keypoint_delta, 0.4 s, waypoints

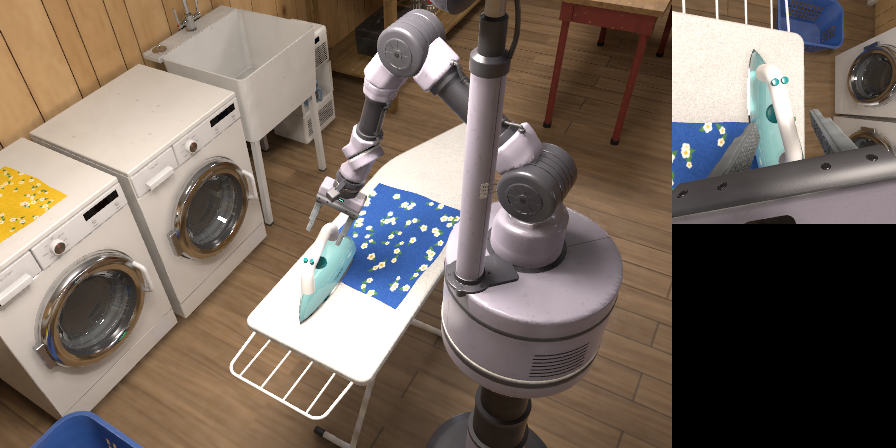R -117 1065 1104, -42 91 -3, -87 -39 31, 70. Camera 2137, -6 68 73, 100 8 0

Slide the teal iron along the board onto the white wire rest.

R480539500500501500500500500
